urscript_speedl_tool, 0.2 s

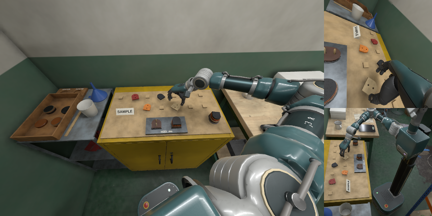R 84 479 443, 0 100 0, -80 0 60, 65, tips 15 7 125, 24 87 125, 6 87 125, -10 40 66, -22 40 60. Base. Head -27 51. Camera 562, 0 78 63, 100 0 0

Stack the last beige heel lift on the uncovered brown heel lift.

speedl(in_tool([-0.003, -0.002, 0.009, 0.01, 0.01, -0.01]), a=5)
rq_move(81)
set_thumb([0.000, 0.000, 0.000])
set_index([0.000, 0.000, 0.000])
set_middle([0.000, 0.000, 0.000])
set_ring([0.000, 0.000, 0.000])
set_little([0.000, 0.000, 0.000])
set_base([0.000, 0.000, 0.00])
set_head([0.00, 0.00])
